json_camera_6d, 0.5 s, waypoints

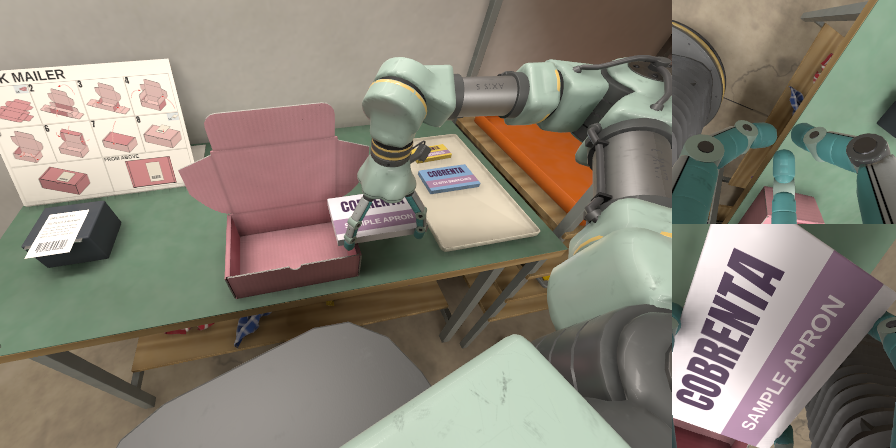R 82 -3 560, 0 66 75, 19 73 -65, 140, tips 0 -86 145, 63 36 148, -65 38 148. L -403 152 319, -10 52 85, -95 -31 8, 14, tips 0 15 146, 13 -8 146, -13 -8 147. Base. Head -28 48. Camera 530, 0 -67 -74
{"right": {"position": [0.082, -0.003, 0.560], "rotation": [0.982, -0.143, 0.122, 0.188, 0.734, -0.653], "gripper": 0.140, "thumb": [0.000, -0.086, 0.145], "index": [0.063, 0.036, 0.148], "middle": [-0.065, 0.038, 0.148]}, "left": {"position": [-0.403, 0.152, 0.319], "rotation": [-0.303, 0.796, -0.524, -0.948, -0.310, 0.077], "gripper": 0.014, "thumb": [0.000, 0.015, 0.146], "index": [0.013, -0.008, 0.146], "middle": [-0.013, -0.008, 0.147]}, "base": [0.000, 0.000, 0.000], "head": [-0.488, 0.836]}

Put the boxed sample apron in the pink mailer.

{"right": {"position": [-0.086, 0.016, 0.558], "rotation": [0.978, -0.152, 0.141, 0.208, 0.731, -0.650], "gripper": 0.125, "thumb": [0.000, -0.078, 0.148], "index": [0.060, 0.029, 0.149], "middle": [-0.064, 0.032, 0.149]}, "left": {"position": [-0.404, 0.153, 0.319], "rotation": [-0.303, 0.796, -0.523, -0.948, -0.310, 0.078], "gripper": 0.014, "thumb": [0.000, 0.015, 0.146], "index": [0.013, -0.008, 0.146], "middle": [-0.013, -0.008, 0.147]}, "base": [0.000, 0.000, 0.000], "head": [-0.487, 0.837]}
